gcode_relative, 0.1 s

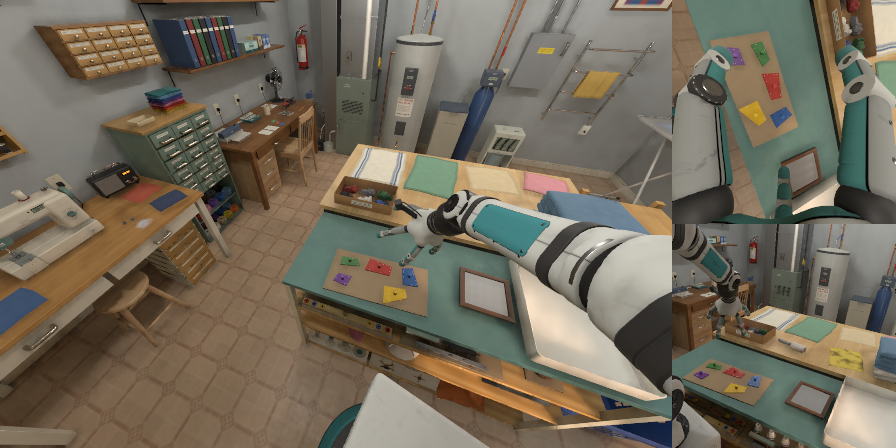R 516 293 393, 35 41 -84, 63 -77 -11, 158, tips 0 -90 147, 86 -28 147, 53 73 147, -53 73 147, -85 -28 147. Base. Camera 10 232 901, 59 38 -71, 54 -84 0

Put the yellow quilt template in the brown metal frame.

G91 G1 X-0.3 Y22.2 Z-3.9 A-2.1 B0.1 C1.5 S158.1
